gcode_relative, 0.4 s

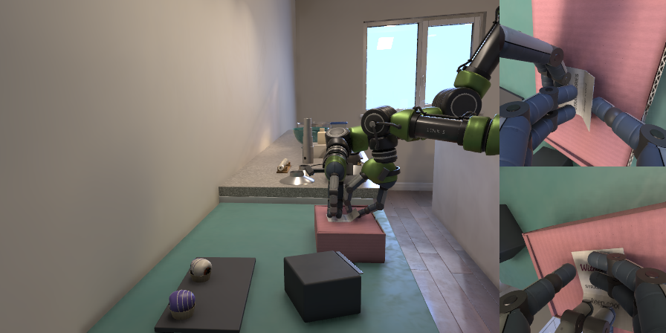R 604 23 94, 4 50 -87, -6 -86 -50, 12, tips 0 -16 145, 12 14 146, -12 14 147. L 550 11 97, 53 4 -85, -85 -6 -53, 13, tips 0 16 145, 12 -14 146, -12 -14 147. Base. Camera 608 979 394, 22 -96 -18, -98 -21 -4

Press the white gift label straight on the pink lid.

T1 G91 G1 X0.0 Y0.0 Z0.0 A0.0 B0.0 C0.0 S23.8
T1 M100 (index) 0.0 1.6 0.1
T2 G91 G1 X-13.9 Y-0.5 Z0.2 A-0.1 B0.5 C-0.1 S13.0
